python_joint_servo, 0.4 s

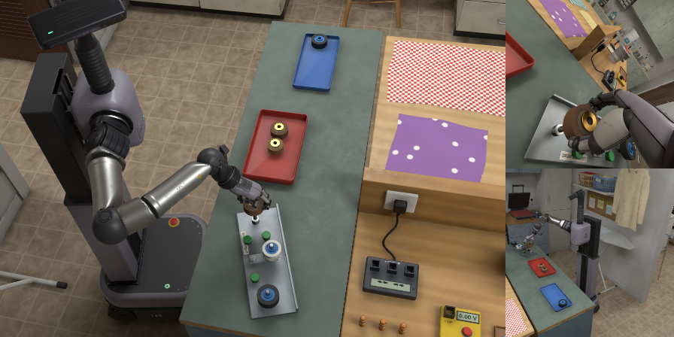R joints 128 81 58 126 -115 -73 64, 461 -268 1012, 0 0 -100, 96 -27 0, 51, tips 12 8 104, 20 72 105, 5 73 105, -9 36 47. Torso joints 777. Base. Camera 563 -1171 2381, -6 60 -80, 100 1 -7
arm.servo_j([2.237, 1.421, 1.004, 2.202, -2.014, -1.269, 1.114])
arm.gripper.move(0.051)
arm.move_thumb(0.012, 0.008, 0.104)
arm.move_index(0.020, 0.072, 0.105)
arm.move_middle(0.005, 0.073, 0.105)
arm.move_ring(-0.009, 0.036, 0.047)
torso.move(0.777)
base.move(0.000, 0.000, 0.000)

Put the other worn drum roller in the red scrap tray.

arm.servo_j([2.224, 1.152, 1.035, 2.178, -1.943, -1.277, 1.310])
arm.gripper.move(0.037)
arm.move_thumb(0.013, 0.023, 0.102)
arm.move_index(0.019, 0.064, 0.105)
arm.move_middle(0.005, 0.065, 0.104)
